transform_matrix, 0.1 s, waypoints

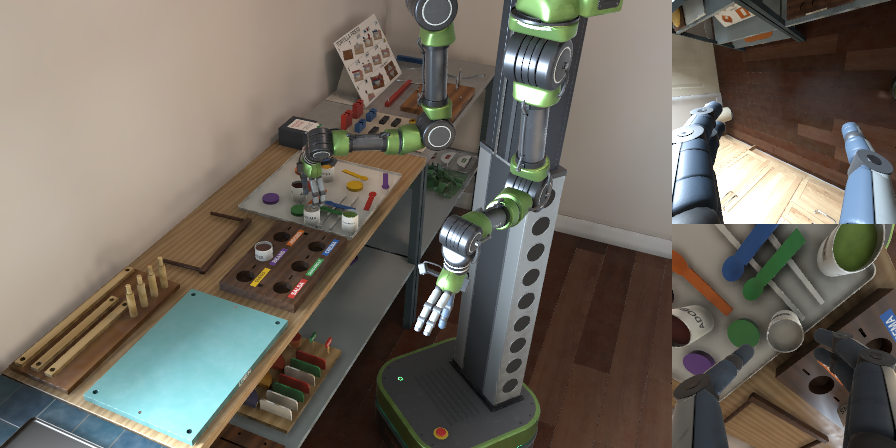R 373 -379 101, 0 0 -100, -2 100 0, 66, tips 0 -42 145, 12 41 147, -12 41 147. L 386 358 166, 50 24 -83, -69 -46 -55, 126, tips 0 75 145, 12 -74 147, -12 -74 147. Base. Camera 1135 1395 1305, -36 -75 -56, -90 43 0
right matrix: -1.000 -0.015 0.003 0.373 -0.015 1.000 0.000 -0.379 -0.003 0.000 -1.000 0.101; gripper: 0.066; thumb: 0.000 -0.042 0.145; index: 0.012 0.041 0.147; middle: -0.012 0.041 0.147
left matrix: 0.516 -0.693 0.504 0.386 -0.854 -0.463 0.238 0.358 0.069 -0.553 -0.830 0.166; gripper: 0.126; thumb: 0.000 0.075 0.145; index: 0.012 -0.074 0.147; middle: -0.012 -0.074 0.147
base: 0.000 0.000 0.000

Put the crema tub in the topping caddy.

right matrix: -1.000 -0.016 0.003 0.373 -0.016 1.000 0.000 -0.378 -0.003 -0.001 -1.000 0.086; thumb: 0.000 -0.043 0.145
left matrix: 0.516 -0.693 0.504 0.385 -0.854 -0.462 0.238 0.357 0.068 -0.554 -0.830 0.166
base: 0.000 0.000 0.001
